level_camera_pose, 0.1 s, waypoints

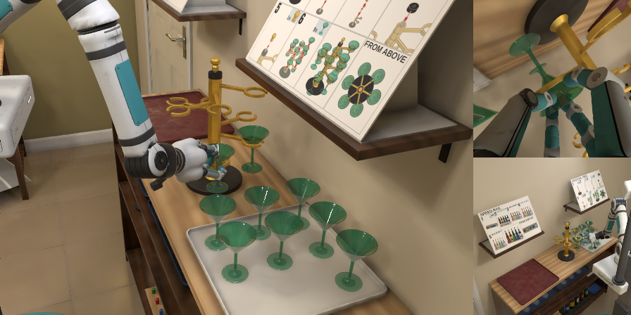R -47 573 1010, 48 41 78, 22 -91 35, 6, tips 0 -4 144, 35 -11 146, 9 12 150, -8 11 150, -35 -11 147. Base. Camera 1587, 2 49 87, 100 -4 0
R488643502548541578522409535006t500500500i500500500m500500500r500500500l500500500 B500500500

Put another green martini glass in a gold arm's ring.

R488644503548542577523409536000t500506497m499496498r501495498
